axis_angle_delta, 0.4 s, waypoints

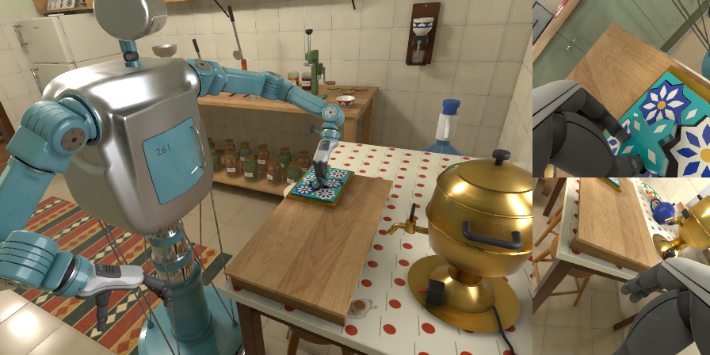R 307 -369 196, 0 0 -100, 57 82 0, 96, tips 15 -12 123, 21 106 124, 4 106 125. L 449 346 127, 8 -1 -100, 2 100 -1, 7, tips 15 -33 124, 16 -65 126, 7 -44 65. Base. Camera 750 -607 694, -42 77 -48, 89 45 -8

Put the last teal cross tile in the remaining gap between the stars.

right position: 0.0 0.0 0.0; thumb: 0.0 0.0 0.0; index: 0.0 0.0 0.0
left position: 0.0 0.3 -0.4; rotation: -0.36 0.65 0.67 3.8; gripper: 0.0; thumb: 0.1 -0.6 -0.1; index: 0.0 0.5 -0.1; middle: 0.0 0.0 0.0
base: 0.0 0.0 0.0
